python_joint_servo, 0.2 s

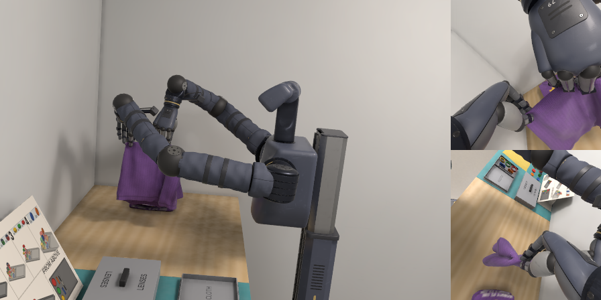R joints 119 40 -87 99 116 -89 -15, 461 -137 1136, 1 -34 -94, 23 92 -32, 0, tips 12 39 125, 18 52 126, 4 51 126, -13 47 122, -27 49 109. L joints 95 3 -61 53 106 -72 -34, 597 -131 1132, 1 -28 -96, -10 96 -28, 1, tips 14 -32 125, 19 -49 125, 3 -48 126, -12 -47 122, -28 -49 109. Torso joints 624. Base. Camera 228 1734 1536, 1 -98 -21, -100 -3 9
right.servo_j([2.083, 0.705, -1.524, 1.726, 2.027, -1.546, -0.269])
right.gripper.move(0.000)
right.move_thumb(0.012, 0.039, 0.125)
right.move_index(0.018, 0.052, 0.126)
right.move_middle(0.004, 0.051, 0.126)
right.move_ring(-0.013, 0.047, 0.122)
right.move_little(-0.027, 0.049, 0.109)
left.servo_j([1.652, 0.045, -1.071, 0.927, 1.850, -1.248, -0.585])
left.gripper.move(0.001)
left.move_thumb(0.014, -0.032, 0.125)
left.move_index(0.019, -0.049, 0.125)
left.move_middle(0.003, -0.048, 0.126)
left.move_ring(-0.012, -0.047, 0.122)
left.move_little(-0.028, -0.049, 0.109)
torso.move(0.624)
base.move(0.000, 0.000, 0.000)

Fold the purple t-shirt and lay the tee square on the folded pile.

right.servo_j([2.084, 0.705, -1.523, 1.723, 2.027, -1.549, -0.271])
right.move_thumb(0.018, 0.063, 0.115)
right.move_index(0.019, 0.037, 0.120)
right.move_middle(0.004, 0.044, 0.122)
right.move_ring(-0.013, 0.048, 0.122)
left.servo_j([1.647, 0.045, -1.065, 0.927, 1.852, -1.241, -0.587])
left.gripper.move(0.000)
left.move_thumb(0.017, -0.055, 0.117)
left.move_index(0.020, -0.036, 0.120)
left.move_middle(0.004, -0.041, 0.123)
left.move_little(-0.027, -0.049, 0.109)
